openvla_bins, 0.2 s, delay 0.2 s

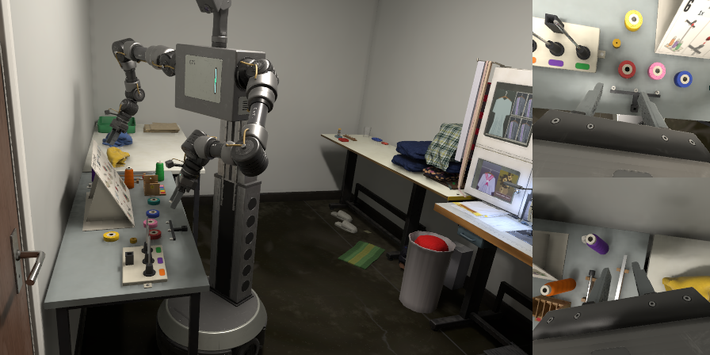R -821 -187 2146, -45 89 -5, -64 -29 71, 38. L -350 91 1537, -49 85 18, -22 -32 92, 62. Base. Camera 750, 9 -95 -31

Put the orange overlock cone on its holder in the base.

128 128 128 128 128 128 88 128 128 128 128 128 128 144 128 128 114
